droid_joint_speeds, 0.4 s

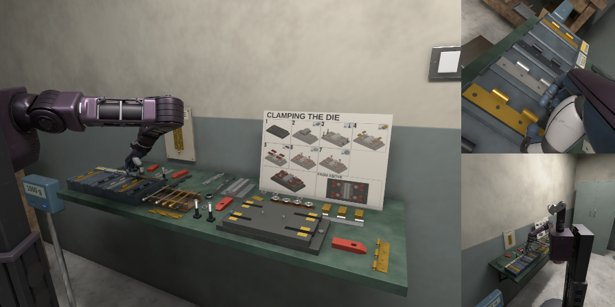R joints 31 87 -54 120 99 -49 -34, 329 -273 68, -18 -4 -98, 50 85 -13, 15, tips 14 20 90, 14 59 92, 5 37 62, -9 35 55, -18 33 50. Torso joints 709. Base. Camera -742 -631 469, 96 -2 -29, -3 -100 -5

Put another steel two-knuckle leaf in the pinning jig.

[0.26, -0.45, 0.19, -0.77, 0.09, -0.38, -0.38, 0.81, 0.000, 0.000, 0.000, 0.000, 0.000, 0.000, 0.000, 0.000, 0.000, 0.000, -0.002, 0.004, 0.000, 0.000, 0.000, 0.000, 0.000, 0.000, 0.000]
